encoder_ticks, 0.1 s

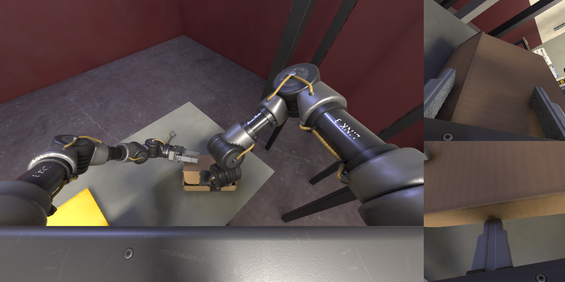R joints 84 -3 -123 119 -55 -37 25, 341 11 129, 18 24 -95, 3 -97 -24, 0. L joints 55 28 -117 64 20 55 -77, 476 74 102, -15 -98 -15, -72 0 70, 90. Torso joints 880. Base. Head 0 56. Camera 121 1 763, 56 0 -83, 0 -100 0
3002,2010,646,3406,1424,1630,2329,0,2677,2371,721,2775,2273,2673,1170,90,880,0,0,2048,2048,2685

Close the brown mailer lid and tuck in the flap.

2987,2022,640,3381,1442,1629,2289,0,2681,2372,709,2782,2282,2666,1145,90,879,0,0,2048,2047,2685
